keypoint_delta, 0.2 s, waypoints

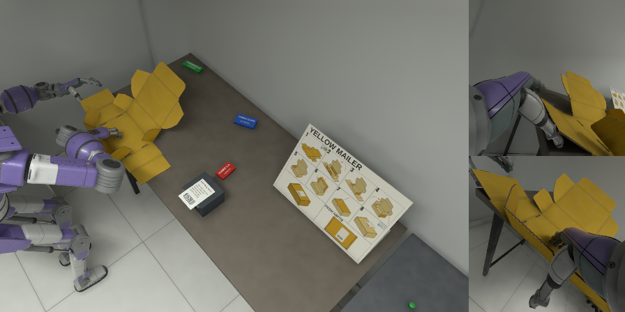R -555 1220 942, 5 100 6, 61 -8 79, 96, tips 15 -20 118, 22 114 119, 4 114 119, -13 115 117. L -664 1178 1205, 84 35 -40, -53 45 -72, 96, tips 14 13 122, 21 -106 124, 4 -106 126, -13 -107 122. Base. Camera 2026, 0 81 59, 100 0 0

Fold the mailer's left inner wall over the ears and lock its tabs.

R503513500490492488491508487t500500500i500500500m499475505 L542476521466499477493515463t500499501i500501501m500501500r500500500 B500500500
